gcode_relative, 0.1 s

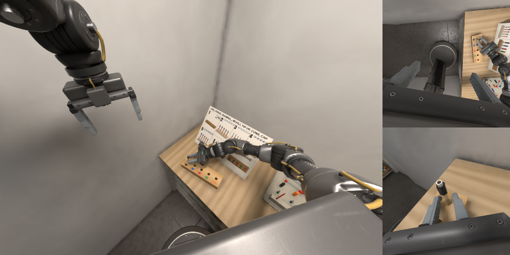R 533 -113 64, 22 80 -56, 96 -27 -1, 28. L 430 119 543, -8 -2 -100, 25 -97 0, 110. Base. Camera 128 -20 791, 67 -17 -72, -24 -97 0

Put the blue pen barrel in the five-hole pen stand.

T1 G91 G1 X-2.4 Y-9.6 Z6.9
